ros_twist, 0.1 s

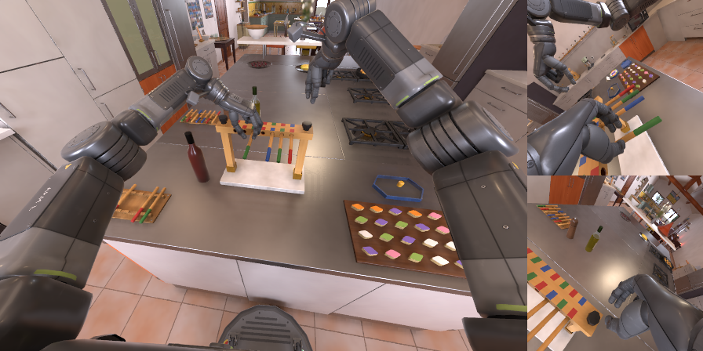R 656 -112 384, 0 0 -100, 100 5 0, 20, tips 15 29 124, 24 64 125, 7 65 126, -10 40 66, -21 39 60. L 585 86 281, 0 -19 -98, 7 98 -19, 19, tips 15 -29 124, 24 -64 125, 7 -64 125, -10 -40 66, -22 -40 59. Base. Head 4 45. Camera 76 5 604, 70 4 -71, 6 -100 0

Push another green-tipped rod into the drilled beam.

right_twist: {linear: {x: 0.003, y: -0.003, z: -0.001}, angular: {x: 0.00, y: 0.00, z: 0.00}}
right_gripper: {position: 0.020}
right_thumb: {thumb_x: 0.000, thumb_y: 0.000, thumb_z: 0.000}
right_index: {index_x: 0.000, index_y: 0.000, index_z: 0.000}
right_middle: {middle_x: 0.000, middle_y: 0.000, middle_z: 0.000}
right_ring: {ring_x: 0.000, ring_y: 0.000, ring_z: 0.000}
right_little: {little_x: 0.000, little_y: 0.000, little_z: 0.000}
left_twist: {linear: {x: -0.023, y: 0.085, z: 0.142}, angular: {x: 0.01, y: 0.02, z: 1.04}}
left_gripper: {position: 0.019}
left_thumb: {thumb_x: 0.000, thumb_y: 0.000, thumb_z: 0.000}
left_index: {index_x: 0.000, index_y: 0.000, index_z: 0.000}
left_middle: {middle_x: 0.000, middle_y: 0.000, middle_z: 0.000}
left_ring: {ring_x: 0.000, ring_y: 0.000, ring_z: 0.000}
left_little: {little_x: 0.000, little_y: 0.000, little_z: 0.000}
cmd_vel: {linear: {x: 0.000, y: 0.000}, angular: {z: 0.00}}
head: {pan: 0.00, tilt: 0.00}
